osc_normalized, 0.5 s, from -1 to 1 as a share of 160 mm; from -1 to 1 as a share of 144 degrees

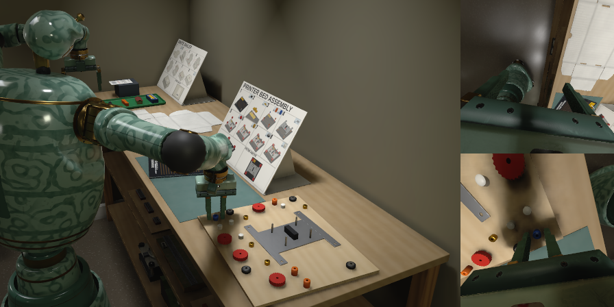R 267 -453 24, 0 1 -100, -66 75 0, 28. L 463 286 239, 0 0 -100, 78 -62 0, 110. Base. Camera -659 -1074 720, 78 48 -41, 53 -85 1

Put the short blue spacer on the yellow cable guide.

[0.004, -0.003, 0.001, 0.000, 0.000, 0.000, 0.99, 0.000, 0.000, 0.000, 0.000, 0.000, 0.000, -1.00, 0.000, 0.000, 0.000]
